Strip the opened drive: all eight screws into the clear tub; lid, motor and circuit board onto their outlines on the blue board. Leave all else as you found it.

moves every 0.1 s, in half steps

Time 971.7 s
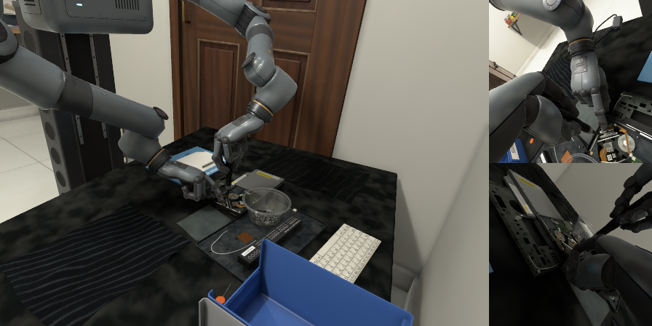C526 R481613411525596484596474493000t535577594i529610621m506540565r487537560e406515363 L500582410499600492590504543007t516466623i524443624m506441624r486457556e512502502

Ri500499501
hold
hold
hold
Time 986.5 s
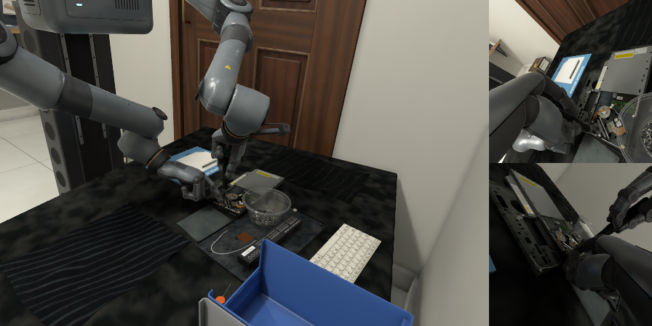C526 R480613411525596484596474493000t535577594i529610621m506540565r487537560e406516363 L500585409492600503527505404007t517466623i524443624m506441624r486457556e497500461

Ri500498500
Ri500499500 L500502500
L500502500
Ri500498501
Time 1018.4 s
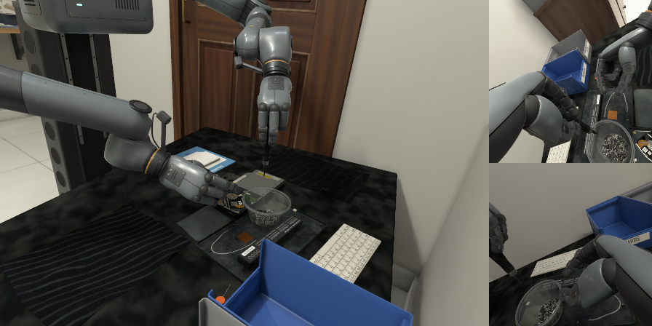C526 R500583386572550548556500417007t517530623i525563625m506544575r487540567e382514356 L520559401506600495506504600007t516466623i524443624m506441624r486457556e513496515

hold
hold
Rt500495502i501507502m500500506r500500501
Rt499481503i502522503m500504523r500498515
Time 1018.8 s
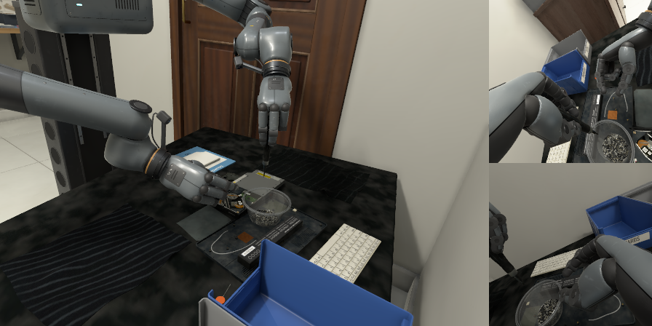C526 R500583386572550548556500417012t517527625i525567626m506543579r487540568e382514356 L520559401506600495506504600007t516466623i524443624m506441624r486457556e513496515

Rt500468500i503534500m500526542r500511540
Rt500465496i503533496m500551542r497550551
Rt501475495i502522495m500557524r495566536
Rm500533506r496553512
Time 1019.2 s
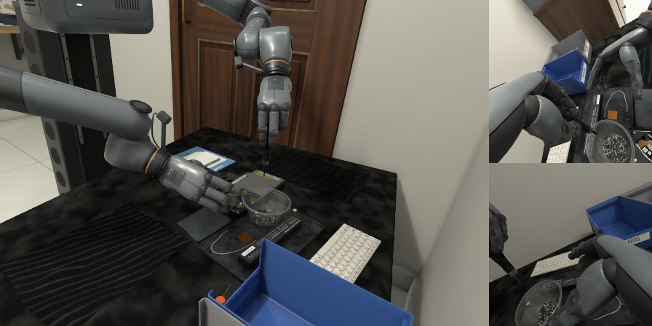C526 R500583386572550548556500417094t517490622i529604624m506597625r483592623e382514356 L520559401506600495506504600007t516466623i524443624m506441624r486457556e513496515

Rt500495499i500504499m500518499r498521499
Rr499508498
hold
Rm500501500
Rr500501500
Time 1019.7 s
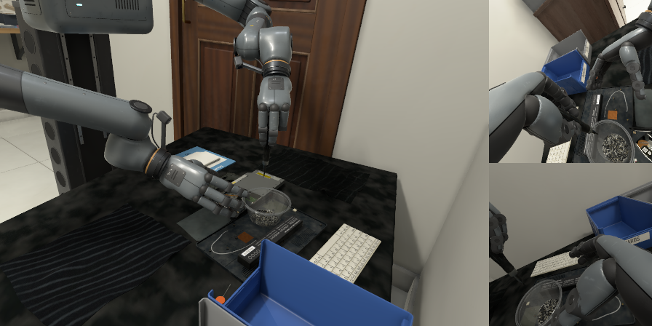C526 R500583386572550548556500417096t517487622i529607623m506607624r482607621e382514356 L520559401506600495506504600007t516466623i524443624m506441624r486457556e513496515

Rt500506501i500496501m500498500r500498500
R494498503501498499500t500513502i499488502m500493500r501492500 L494502506501496499500
R489498506504494496500t500517501i498484501m500488500r501487500 L485504513501490499500
R479498510510490490500t500514500i499487500m500487500r501488500 L469510526503482500500
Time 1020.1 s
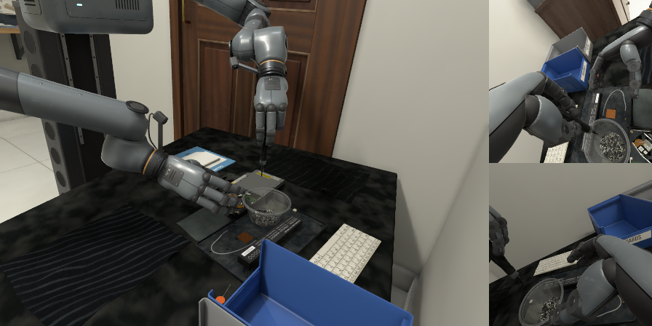C526 R499582387572548550557500418082t517499624i528595625m506600624r483599621e380514356 L519560402506600496502504600007t516466623i524443624m506441624r486457556e512497517

R469500517515484484500t500511500i499489500m500488500r501487500 L455516537506472500500t505465483i499517492
R461498523518480481500t500512500i499488500m500488500r501487500 L445518544506466500500
R461496529520478480500t500515500i499488500m500488500r501488500 L441518546506464497500
R472494531518478481500t500513500i499488500m500488500r501488500 L447518543506468497500
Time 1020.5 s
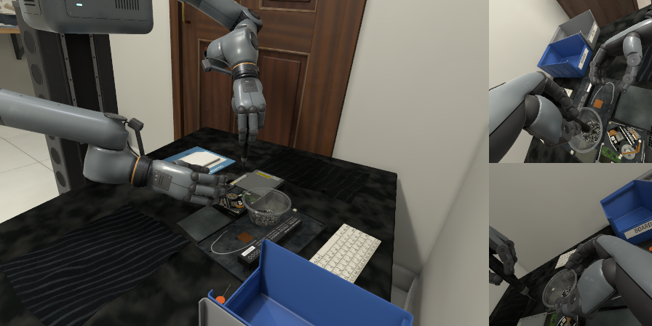C526 R491581394567529568571502429046t517518624i526578625m506582624r484581621e366525366 L506564412507600502475500597007t516466623i524443624m506441624r486457556e507505524

R466504514514484489500i500495500m500488500r501488500 L455514537506472500500
R459512502513490493500t500501500i500495500m500490500r500495500 L459514533504474501500
R461508512515486487500t500501500i500496500m500495500r500495500 L455516534506472500500
R462500522518482481500i500498500m500501500 L451518539507470499500e476528510
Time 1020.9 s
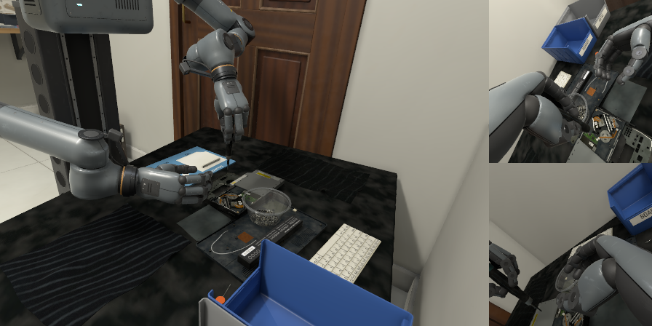C526 R483582397561515578578503438033t517522624i526571625m506572624r485572621e356539395 L497567420506600507455496589007t516466623i524443624m506441624r486457556e501511528

R466498529518480481500t501512497i499493498m500498499 L458514534504474499500
R475498534515482484500t500501500i500499500m500498500 L469510523503482500500
R492498540511486489500t500507498i500495499m500497499 L485506513503490500500
R512500548507492493500t499495501i500503501m500499501
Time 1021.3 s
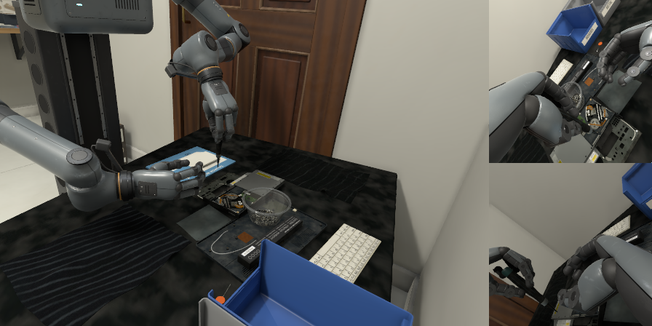C526 R479581405553501585585500447024t517528622i525567624m506570624r485570621e358542403 L491568425505599509445495583007t516466623i524443624m506441624r486457556e497516530

R527500555 L499500501
R533500558
R534498556i500501500
R532498553
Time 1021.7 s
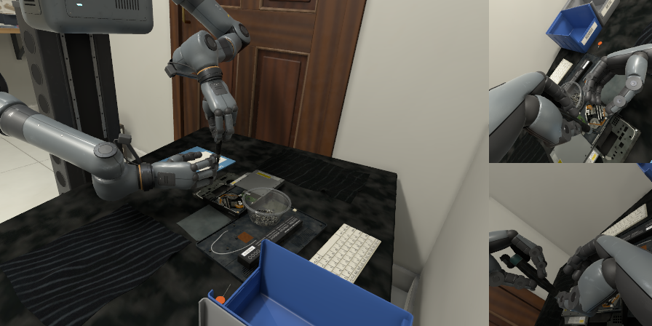C526 R486580417552500585585500448030t517524623i526570625m506570625r485570621e362544407 L491568425505599509445495583007t516466623i524443624m506441624r486457556e497516530

R526500542
R517500528
R509500514
hold
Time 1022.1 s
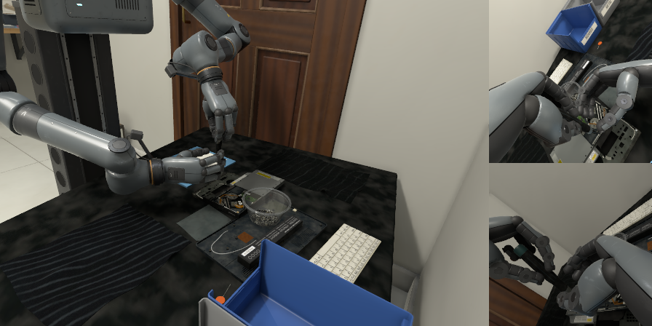C526 R489581423552500585585500448030t517524623i526570625m506570625r485570621e365544410 L491568425505599509445495583007t516466623i524443624m506441624r486457556e497516530

hold
R507500510506500497500t500501500i500499500m500498500r500499500e510502493
R514500520508500494500t500505500i500495500m500494500r500495500e520502494
R513500518507500496500e517502500
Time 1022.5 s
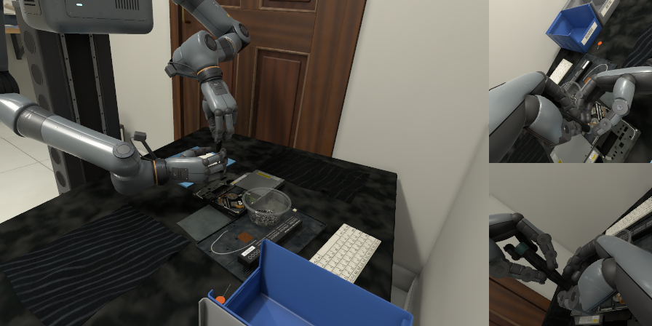C526 R490580425552496585585500448027t517525623i525568625m506567625r485569621e367545409 L491568425505599509445495583007t516466623i524443624m506441624r486457556e497516530

R507500513t500504500i500495500m500494499r500495500
Rt500503500i500495500m500494499r500495500
Rt500503500i500495500m500495500r500495500
Rt500503500i500495500m500496500r500495500
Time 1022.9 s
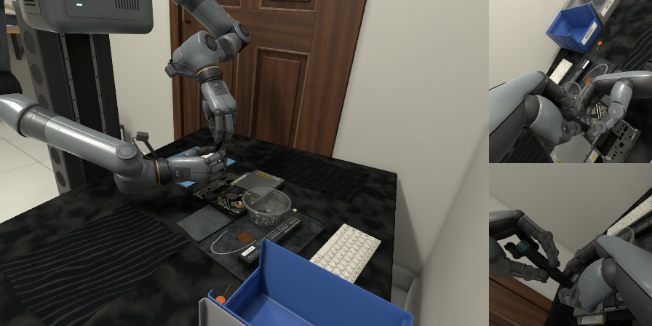C526 R491580426552495585585500448014t517530623i525562625m506560625r486561621e368545410 L491568425505599509445495583007t516466623i524443624m506441624r486457556e497516530

Rt500504500i500499500m500501500r500495500
Rt500504500m500501500r500495500
Rt500504500r500495500
R500500500t502513496i499489497m500495498
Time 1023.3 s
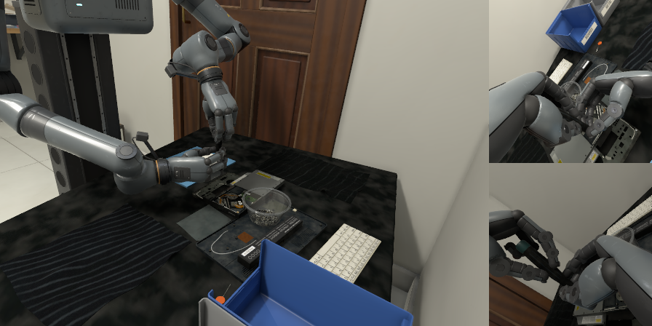C526 R491580426552495585585500448012t517533624i525562625m506561625r487555621e368545410 L491568425505599509445495583007t516466623i524443624m506441624r486457556e497516530

Rt503527489i498480493m500490496
Rt505537480i498474488m500486494
hold
Rt506536480i498474488m500486494r500498500 Lt504472489i499513495m500516492
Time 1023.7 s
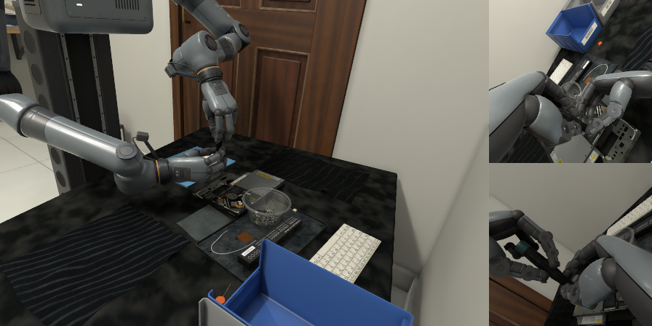C526 R492580426552495585585500448007t516536623i525560625m506559624r487554621e368545410 L491568425505599509445495583008t517466623i524443624m506441624r486457556e497516530

Lt501490497i500505498m500506497
Rr501493497 Lt499500500i500499500m500499500
Lt499501500i500499500m500498500
Lt499501500i500499500m500498500
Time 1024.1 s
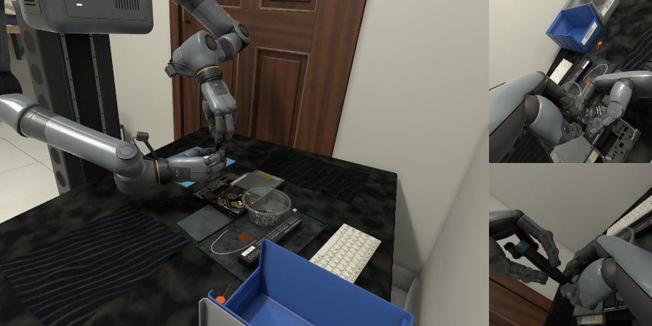C526 R492580426552495585585500448007t516536623i525560625m506559625r487551620e368545410 L491568425505599509445495583012t517468624i525441624m506439624r486457556e497516530

L500500500t500502500i500498500m500498500
Rr500497499 Lt500506499i501494500m500495500r500501502
Lt500512499i501486500m500488500r500501505
Lt500514500i502483500m500485500r500501505
